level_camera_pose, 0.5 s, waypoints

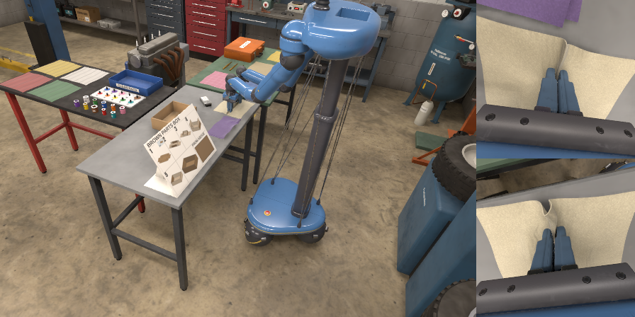R 71 1080 2007, 0 100 0, 92 1 -40, 7. L 6 1080 1876, 0 100 0, -92 0 40, 6. Base. Camera 1093, 4 62 78, 100 -6 0
R518770752500600500592501460007 L502770719500600500408500540006 B500500500

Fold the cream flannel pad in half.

R518771752500600500592500460007 L502771719500600500408500540007
